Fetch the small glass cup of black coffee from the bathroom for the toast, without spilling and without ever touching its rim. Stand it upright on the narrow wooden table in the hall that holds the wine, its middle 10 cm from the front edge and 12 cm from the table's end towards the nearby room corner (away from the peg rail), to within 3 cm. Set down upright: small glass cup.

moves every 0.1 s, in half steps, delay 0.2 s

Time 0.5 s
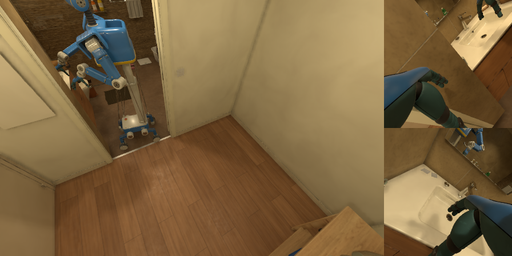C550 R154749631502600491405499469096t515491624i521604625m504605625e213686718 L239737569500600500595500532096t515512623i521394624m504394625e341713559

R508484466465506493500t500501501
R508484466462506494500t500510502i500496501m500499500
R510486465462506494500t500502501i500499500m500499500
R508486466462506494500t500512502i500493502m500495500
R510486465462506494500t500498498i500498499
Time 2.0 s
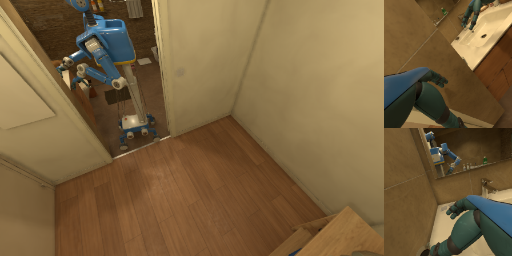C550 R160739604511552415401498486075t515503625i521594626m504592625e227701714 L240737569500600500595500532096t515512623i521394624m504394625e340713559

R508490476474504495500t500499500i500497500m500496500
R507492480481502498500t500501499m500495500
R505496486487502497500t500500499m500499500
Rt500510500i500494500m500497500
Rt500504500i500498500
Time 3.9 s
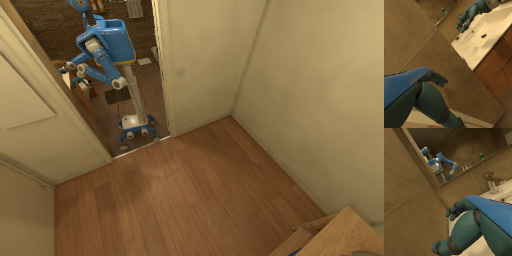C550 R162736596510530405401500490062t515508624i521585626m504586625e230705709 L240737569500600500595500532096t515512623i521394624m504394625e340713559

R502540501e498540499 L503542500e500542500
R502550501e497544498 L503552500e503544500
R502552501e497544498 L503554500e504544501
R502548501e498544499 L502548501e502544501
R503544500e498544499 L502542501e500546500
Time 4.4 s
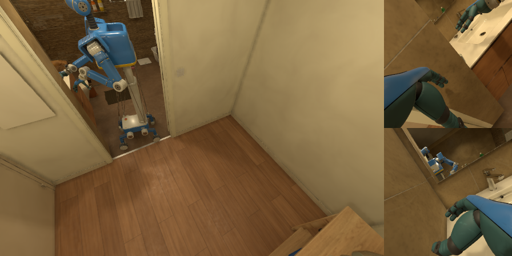C550 R162745596510530405401500490062t515508624i521585626m504586625e229713709 L240746569500600500595500532096t515512623i521394624m504394625e341721559

R503538500e500544500 L502538501e498546499
R503538500e500544500 L503538500e498544499
R503540500e500544500 L503540500e500544500
R503544500e498544499 L503544500e500544500
R502542501e498544499 L502542501e500544500
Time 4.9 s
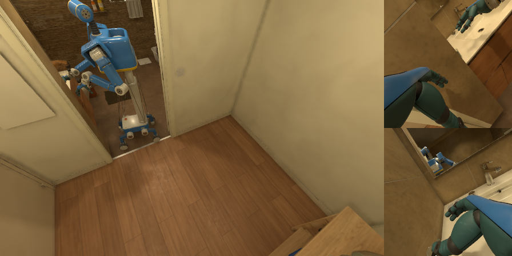C550 R162756596510530405401500490062t515508624i521585626m504586625e229724709 L240757569500600500595500532096t515512623i521394624m504394625e341732559

R502540501e500544500 L502542501e498544499
R502538501e500544500 L502540501e498546499
R503538500e500544500 L503538500e498546499
R502540501e500544500 L503540500e497546500
R502542501e498544499 L501542498e499546502
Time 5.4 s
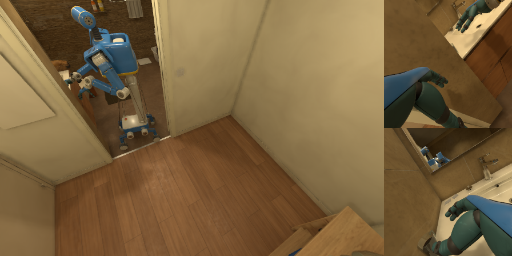C550 R162768596510530405401500490062t515508624i521585626m504586625e229735709 L240769569500600500595500532096t515512623i521394624m504394625e341743559

R502538501e500546500 L500540500e497546500
R503528500e502544501 L502528501e494546498
R503514500e502528501 L502514501e494530498
hold
hold
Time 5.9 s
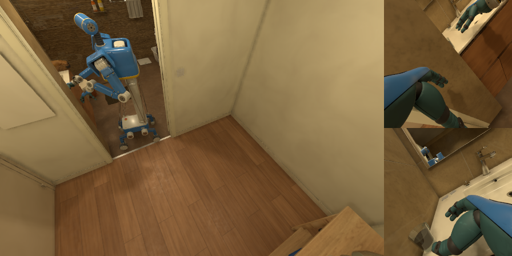C550 R162778596510530405401500490062t515508624i521585626m504586625e229746709 L239779569500600500595500532096t515512623i521394624m504394625e341754559

hold
hold
hold
R502500491
R503502477
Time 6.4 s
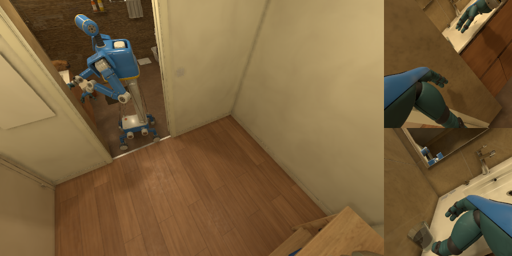C550 R162778596510530405401500490062t515508624i521585626m504586625e229747709 L239779569500600500595500532096t515512623i521394624m504394625e340756559

R504506458497496500500
R505510444 L503498500
R506512434500496500500
R508514433500496500500
R508512440
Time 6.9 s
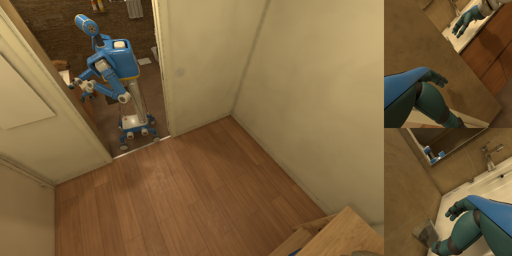C550 R163781586512529405401500488062t515508624i521585626m504586625e227749700 L239779569500600500595500532096t515512623i521394624m504394625e340756559

R509512449
R506510459
R506506466
R504504478
R503502487
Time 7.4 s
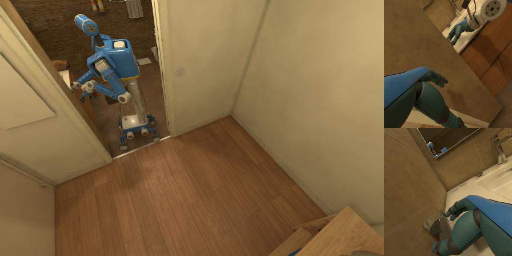C550 R164784574513528405401500486062t515508624i521585626m504586625e227751690 L240779569500600500595500532096t515512623i521394624m504394625e340756559

hold
hold
hold
Rt500499500
hold
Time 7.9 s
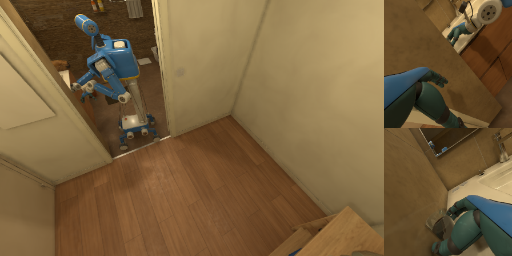C550 R165784572513528405401500486063t515508624i521585626m504586625e227751687 L240779569500600500595500532096t515512623i521394624m504394625e340756559

hold
hold
Rt501499500
Rt500505500i500497499m500495500
hold
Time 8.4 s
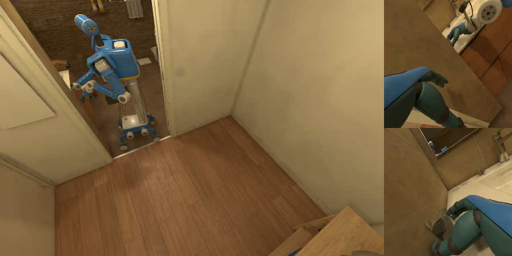C550 R165784572513528405401500486063t515508624i521585626m504586625e227751687 L240779569500600500595500532096t515512623i521394624m504394625e340756559

Rt500505500i500496500m500495500
Rt500505500i500495500m500495500
Rt500504500i500495500m500495500
Rt500504500i500495500m500495500
R502496501t500499500i500495500m500495500
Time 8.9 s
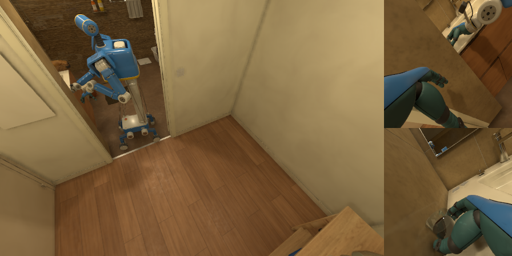C550 R165784571513528405401500486051t515514624i521580625m504579625e227752687 L240779569500600500595500532096t515512623i521394624m504394625e340756559

Ri500495500m500495500
Ri500495500m499500500
Ri500495500m500501500
Ri500499500
Rt501507500i500498500m500497500
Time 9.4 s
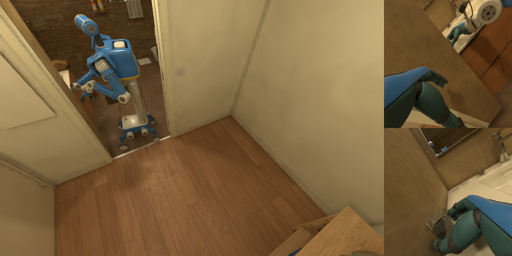C550 R165784571513528405401500486046t515513624i521573625m504575625e227752687 L240779569500600500595500532096t515512623i521394624m504394625e340756559

Rt501513499i500495499m500494499
Rt501518498i500491498m500493499
R500494503i500490498
R501488508t501517497i500489497m500493498
R499476517i499489498
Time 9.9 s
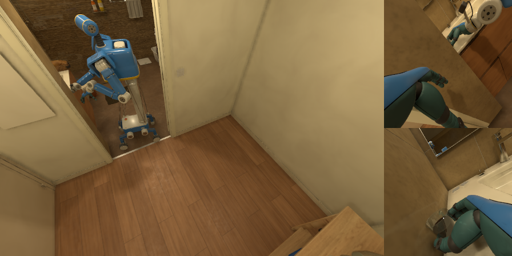C550 R165784571513529405401500486042t515516624i521573625m504573625e227752687 L240779569500600500595500532096t515512623i521394624m504394625e340756559

R498458526
R499442537
R509430555500504500500
R523430565500508500500
R547442574500514500500e601538540
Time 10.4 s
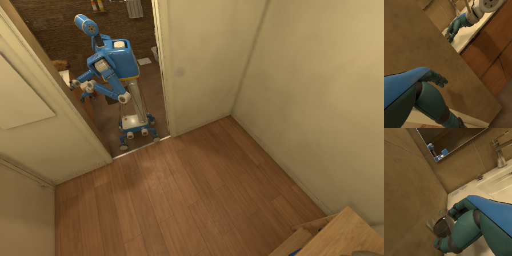C550 R164776577513529405401500487042t515516624i521572625m504573625e228752692 L239779569500600500595500532096t515512623i521394624m504394625e340756559

R566456576500520500500e629542526
R577468577500524500500
R580474574500526500500
R579480571500526500500
R574482564499524502500
